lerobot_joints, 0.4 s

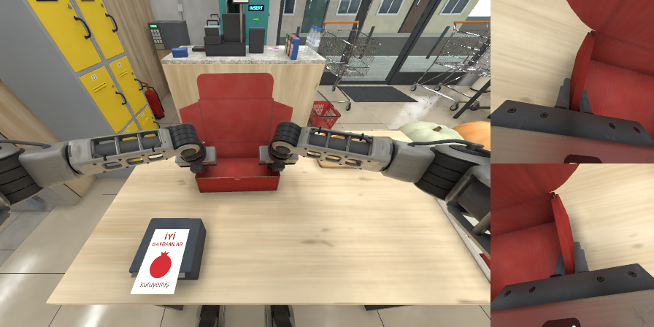R joints 71 30 -86 96 49 -76 69, 527 -96 22, 44 1 -90, 3 -100 0, 9. L joints 73 38 -89 101 49 -74 73, 520 144 23, 45 2 -89, 6 -100 1, 10. Torso joints 363. Base. Head 0 45. Camera 118 -1 439, 71 0 -71, 0 -100 0
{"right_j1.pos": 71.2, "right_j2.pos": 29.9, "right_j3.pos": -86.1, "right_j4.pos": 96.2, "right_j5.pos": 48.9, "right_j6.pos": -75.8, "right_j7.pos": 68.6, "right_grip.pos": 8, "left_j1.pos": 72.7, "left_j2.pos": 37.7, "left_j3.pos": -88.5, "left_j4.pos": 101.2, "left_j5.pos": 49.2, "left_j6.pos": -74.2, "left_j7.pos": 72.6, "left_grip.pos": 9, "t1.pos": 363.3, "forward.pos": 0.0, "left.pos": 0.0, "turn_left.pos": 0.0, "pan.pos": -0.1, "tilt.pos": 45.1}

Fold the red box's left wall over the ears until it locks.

{"right_j1.pos": 71.1, "right_j2.pos": 30.5, "right_j3.pos": -86.2, "right_j4.pos": 96.5, "right_j5.pos": 48.0, "right_j6.pos": -74.9, "right_j7.pos": 68.3, "right_grip.pos": 0, "left_j1.pos": 71.5, "left_j2.pos": 36.4, "left_j3.pos": -89.6, "left_j4.pos": 99.2, "left_j5.pos": 47.3, "left_j6.pos": -72.6, "left_j7.pos": 72.6, "left_grip.pos": 7, "t1.pos": 361.7, "forward.pos": 0.1, "left.pos": 0.0, "turn_left.pos": 0.0, "pan.pos": -0.1, "tilt.pos": 45.1}
